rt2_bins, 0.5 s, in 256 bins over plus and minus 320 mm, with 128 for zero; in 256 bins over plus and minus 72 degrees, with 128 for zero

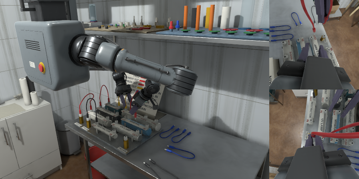R 334 -149 1074, -15 55 -82, 96 27 0, 12. L 404 -41 1065, -30 -66 -69, -91 41 0, 36. Base. Camera -455 -900 1615, 69 64 -35, 67 -74 -3

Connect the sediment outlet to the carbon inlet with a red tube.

0 128 128 128 128 128 128 255 125 119 126 131 134 134 157 128 128 128
